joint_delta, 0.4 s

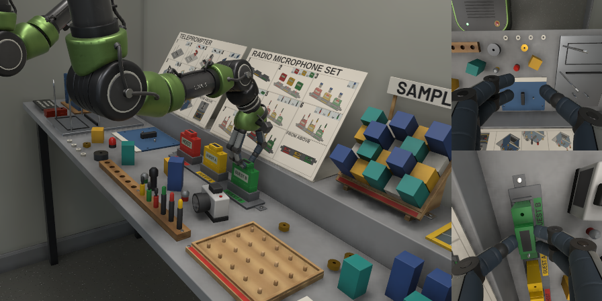R joints -14 4 90 -13 -57 -160, 541 -129 106, -2 -1 -100, -100 6 2, 17, tips 0 -18 145, 12 15 146, -12 17 146. L joints 25 -13 136 -34 -98 -133, 327 401 272, 0 0 -100, 10 99 0, 32, tips 0 25 145, 12 -24 147, -12 -24 147. Torso joints 824. Base. Camera -111 -848 501, 59 73 -36, 79 -60 8

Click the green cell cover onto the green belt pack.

R501503479498517504484t500528485i500476488m500477489 L498502498499499501499t500500500i500500500m500501500
